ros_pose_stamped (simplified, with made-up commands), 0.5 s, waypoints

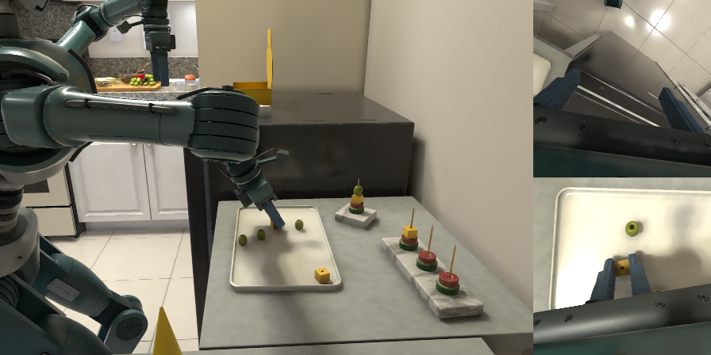R 497 -154 27, 49 -4 -87, -9 -100 0, 20. L 329 229 308, 0 0 -100, 0 100 0, 110. Base. Camera 151 -891 430, 38 86 -35, 92 -40 0
right_pose: {position: {x: 0.4974, y: -0.1541, z: 0.0272}, orientation: {x: 0.966, y: -0.045, z: 0.254, w: 0.011}}
right_gripper: {position: 0.0198}
left_pose: {position: {x: 0.3292, y: 0.2291, z: 0.3078}, orientation: {x: 0.000, y: -1.000, z: 0.000, w: 0.000}}
left_gripper: {position: 0.1100}
base: {forward: 0.0000, left: 0.0000, turn_left: 0.000}

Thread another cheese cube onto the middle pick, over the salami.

right_pose: {position: {x: 0.5133, y: -0.1918, z: 0.0921}, orientation: {x: 0.966, y: -0.049, z: 0.255, w: 0.012}}
right_gripper: {position: 0.0188}
left_pose: {position: {x: 0.3291, y: 0.2292, z: 0.3079}, orientation: {x: 0.000, y: -1.000, z: 0.000, w: 0.000}}
base: {forward: 0.0001, left: 0.0000, turn_left: 0.000}
